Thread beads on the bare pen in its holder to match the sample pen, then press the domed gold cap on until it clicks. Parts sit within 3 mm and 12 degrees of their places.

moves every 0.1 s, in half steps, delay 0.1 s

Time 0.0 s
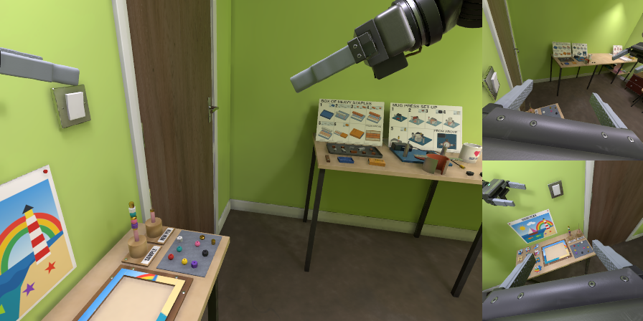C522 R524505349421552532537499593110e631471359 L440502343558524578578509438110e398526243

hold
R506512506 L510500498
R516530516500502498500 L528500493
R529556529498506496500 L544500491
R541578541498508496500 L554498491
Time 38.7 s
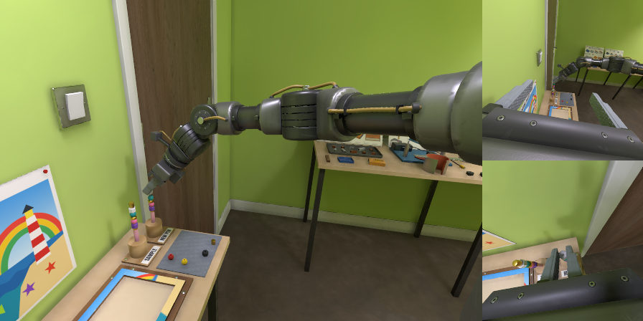C522 R436590416435575513520500598015e535524379 L424503298521524595597509476110e402529190

hold
hold
R504498500
R520496498
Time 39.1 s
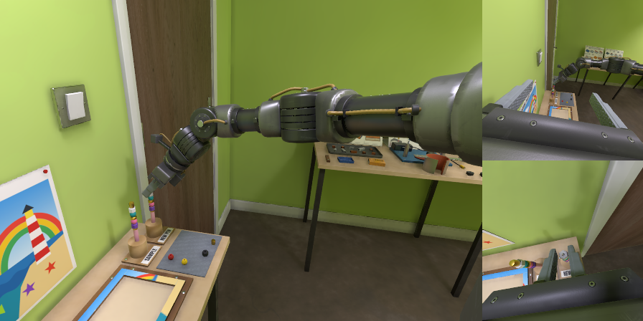C522 R436590416435575513520500598022e535524379 L424502298521524595597509476110e402529190

R540496491
R564506487
R582518482500500498500
R594536480
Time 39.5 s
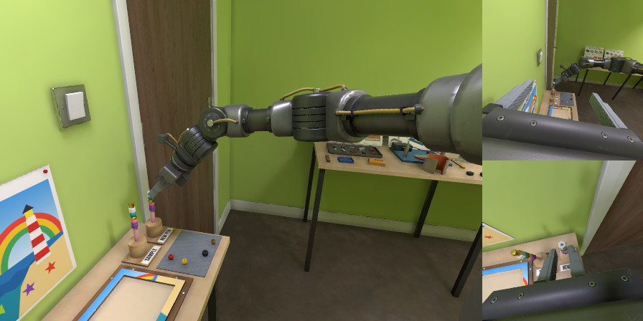C522 R445591414436575513520500598022e549526385 L424503298521524595597509476110e402529190

R596546476498500496500
R596554476
R594550478
R596552478500500496500
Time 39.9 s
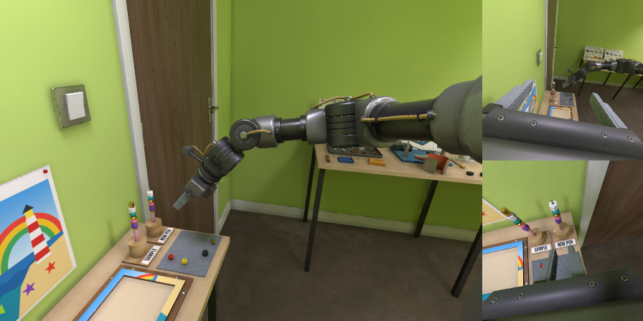C522 R464600410437577513520500598022e568531387 L424503298521524595597509476110e402529190

R594552480
R584552480498500496500
R570554485e554512495
R542548489498498498500e526510495
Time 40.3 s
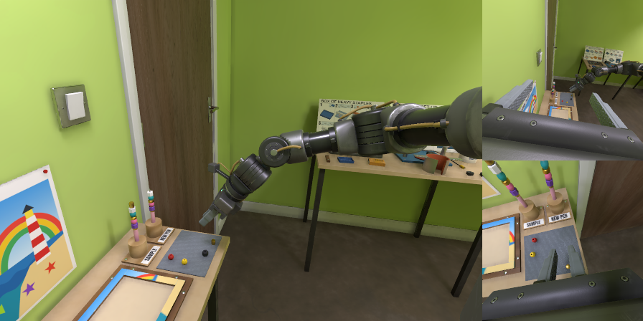C522 R481610406439578513521500598022e582533387 L424502298521524595597509476110e402529190

R522544496
R504526498
hold
hold
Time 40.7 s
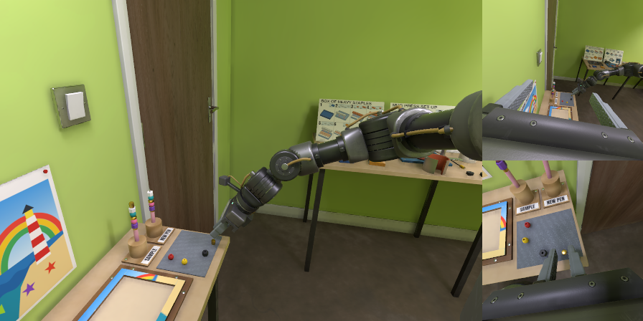C522 R485617405439579512520500598022e583535386 L424503298521524595597509476110e402529190

hold
hold
hold
R492512500
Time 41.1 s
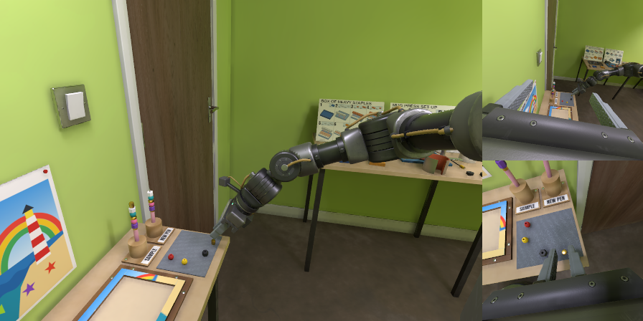C522 R485617405439579512520500598022e583535386 L424502298521524595597509476110e402529190

R486522502
R486528502
R490524502
R496524500
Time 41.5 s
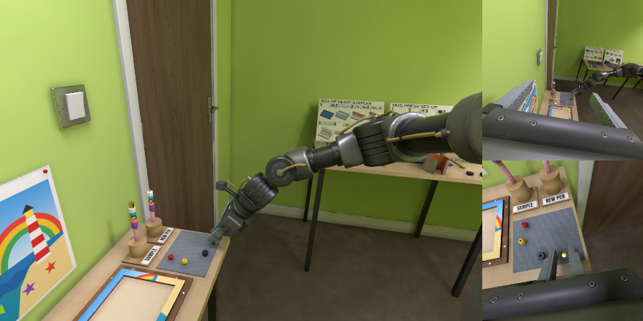C522 R483622405439579512520501598022e580538385 L424503298521524595597509476110e402529190

R500520500
R502514500
hold
hold
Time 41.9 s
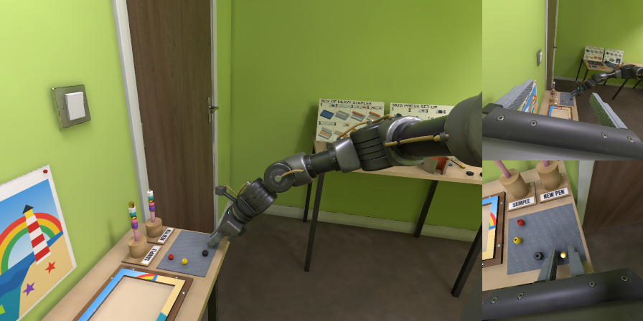C522 R483625406439579512520500598022e579540385 L424502298521524595597509476110e402529190

R500500500500500500478
hold
hold
hold
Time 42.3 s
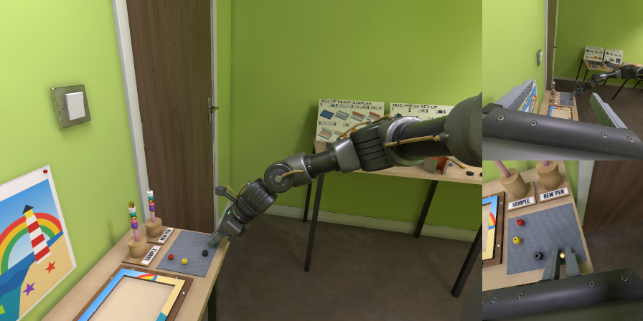C522 R483625406439579512520500598012e579540385 L424502298521524595597509476110e402529190

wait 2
R498480500
R496458500
R484432504
R470424507
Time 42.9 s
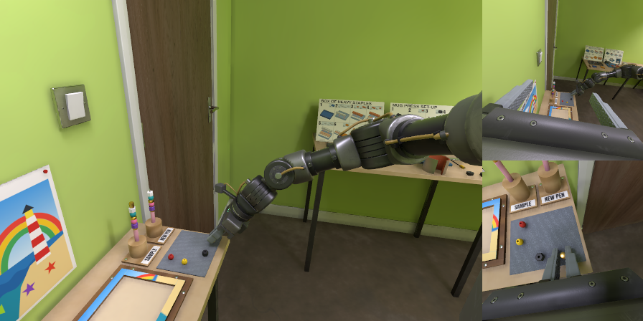C522 R482620406439579512520500598011e580537386 L424503298521524595597509476110e402529190

R444420513
R426424515500500498500
R418428518
R418430520
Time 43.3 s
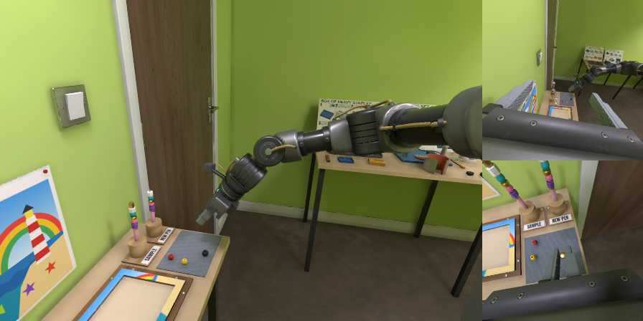C522 R471604408440579512520500598011e569530388 L424502298521524595597509476110e402529190

R418430520
R418428520
R418428518
R418434518
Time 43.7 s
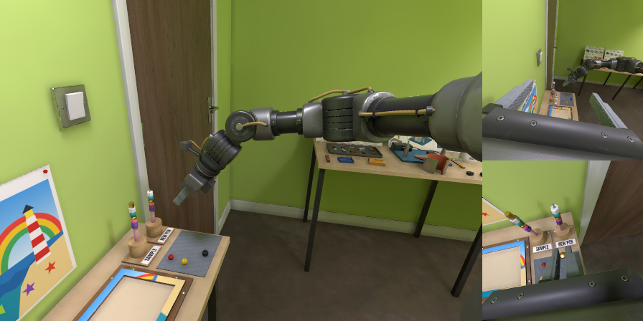C522 R455591412440579512520500598011e553523386 L424502298521524595597509476110e402529190

R424452515
R434472515
R444492513
R458502511
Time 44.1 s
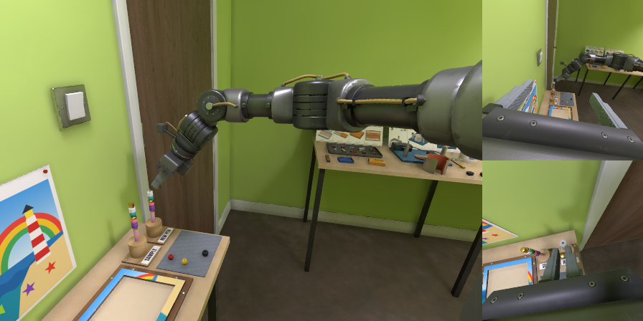C522 R441582415440579512520500598011e537518381 L424503298521524595597509476110e402529190

R474508505
R490510502
R500510500
R502510500
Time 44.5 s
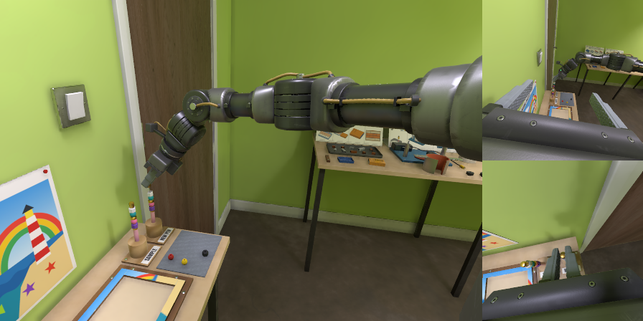C522 R436584416440579512520500598011e532518378 L424503298521524595597509476110e402529190

R502508500
R500510500
hold
hold
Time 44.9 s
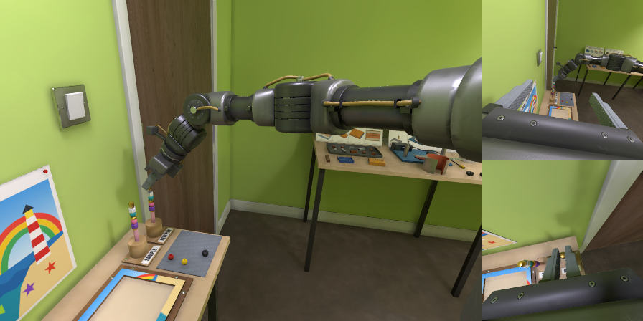C522 R436586416440579512520500598011e531519378 L424503298521524595597509476110e402529190

hold
R502504500
R502508500
R502512500
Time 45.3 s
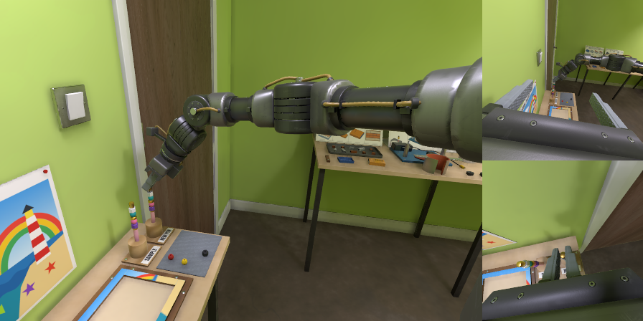C522 R436587416440579512520500598011e531520378 L424502298521524595597509476110e402529190

R500512500
R502516500
R502518500
R502510502
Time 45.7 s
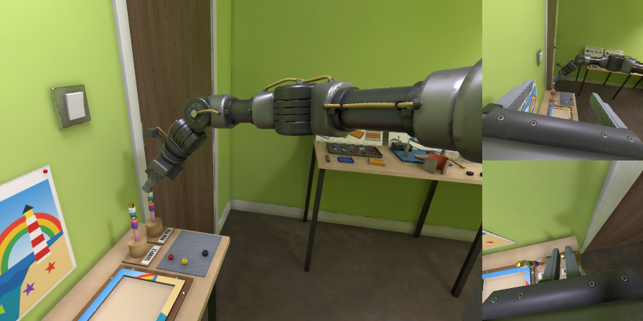C522 R436587416439578513520500598011e532521378 L424502297521524595597509476110e402529190

R502502502500500498500
R502500502
hold
hold
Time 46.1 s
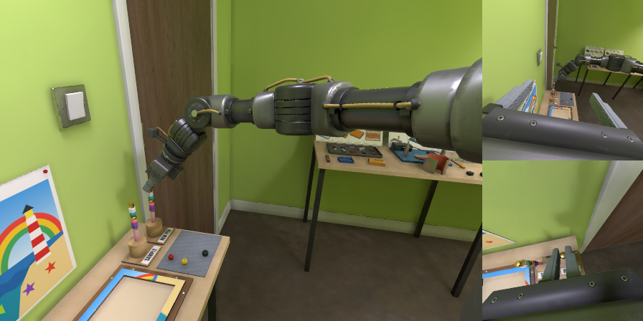C522 R436587416440579512520500598011e532520378 L424503298521524595597509476110e402529190

hold
R500500500500500500523
hold
hold
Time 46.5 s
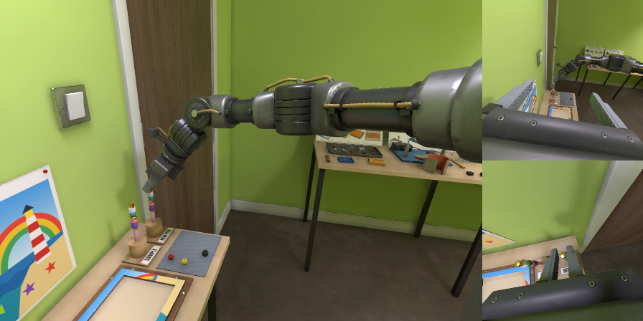C522 R436587416440579513520500598031e532520378 L424503298521524595597509476110e402529190

hold
R504494498
R518480496
R538466491500500500535
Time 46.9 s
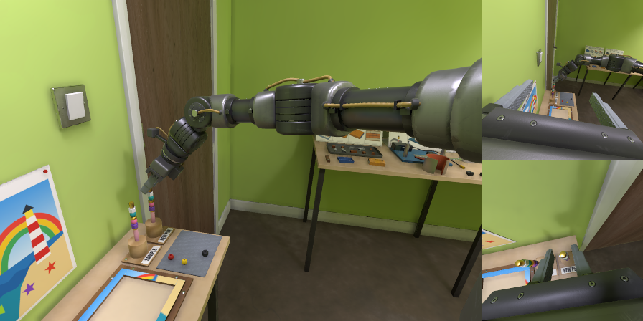C522 R437586416440579513520500598034e534520379 L424503298521524595597509476110e402529190

R566458487
R586460482
R598466480
R592476480
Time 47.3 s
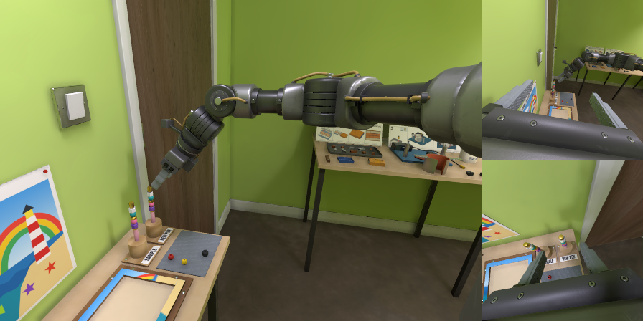C522 R452578413440579513520499598069e553517388 L424502298521524595597509476110e402529190

R574484485
R550490489
R524494494
R508498496
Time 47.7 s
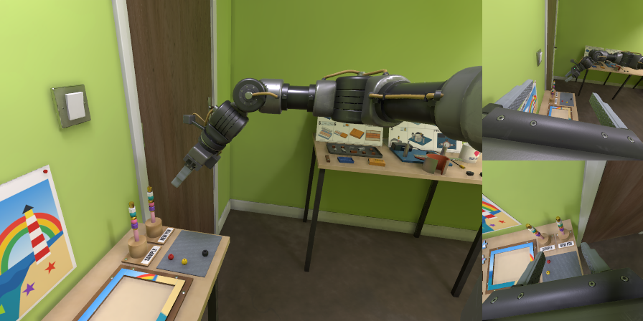C522 R463576410440579513520500598069e566517390 L424502298521524595597509476110e402529190

hold
hold
R500500500
hold
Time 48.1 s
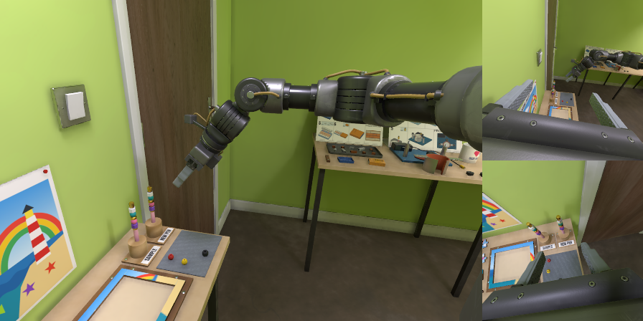C522 R463576410440579512520500598069e566517390 L424503298521524595597509476110e402529190

hold
hold
hold
hold
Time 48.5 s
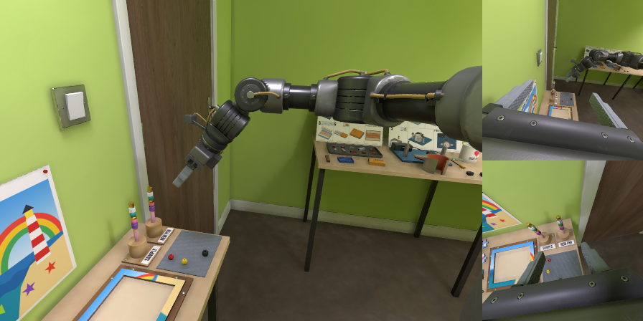C522 R463576410440579512520500598069e566517390 L424503298521524595597509476110e402529190

hold
hold
hold
hold
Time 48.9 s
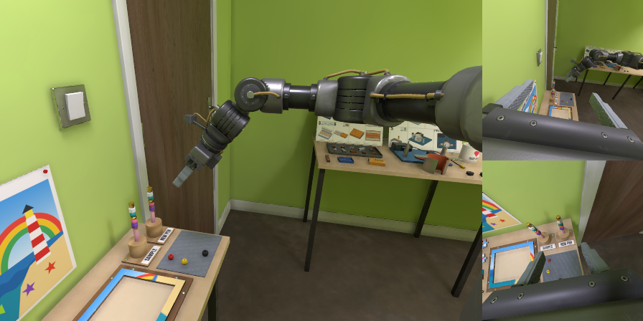C522 R463576410440579512520500598069e566517390 L424502298521524595597509476110e402529190

done
